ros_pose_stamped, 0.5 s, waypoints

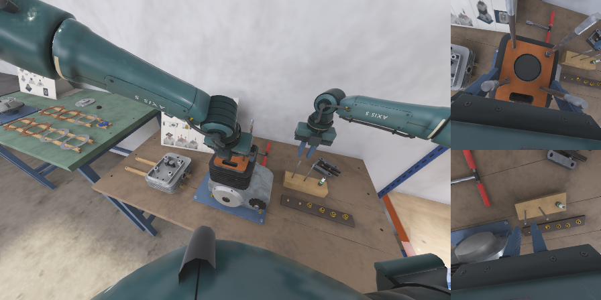R 475 -356 185, 0 -1 -100, -45 -89 1, 20. L 439 -78 260, 44 -23 -87, -46 -89 0, 104. Base. Head -7 43. Camera 111 -10 582, 73 -9 -68, -13 -99 0
right_pose: {position: {x: 0.4754, y: -0.3564, z: 0.1848}, orientation: {x: 0.973, y: -0.232, z: 0.001, w: 0.006}}
right_gripper: {position: 0.0204}
left_pose: {position: {x: 0.4392, y: -0.0775, z: 0.2599}, orientation: {x: 0.939, y: -0.230, z: 0.247, w: 0.061}}
left_gripper: {position: 0.1041}
base: {forward: 0.0000, left: 0.0000, turn_left: 0.000}
head: {pan: -0.127, tilt: 0.749}

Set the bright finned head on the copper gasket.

right_pose: {position: {x: 0.4755, y: -0.3564, z: 0.1848}, orientation: {x: 0.973, y: -0.232, z: 0.001, w: 0.006}}
left_pose: {position: {x: 0.4395, y: -0.0776, z: 0.2834}, orientation: {x: 0.939, y: -0.228, z: 0.252, w: 0.058}}
left_gripper: {position: 0.1100}
base: {forward: 0.0006, left: 0.0002, turn_left: 0.000}
head: {pan: -0.124, tilt: 0.749}
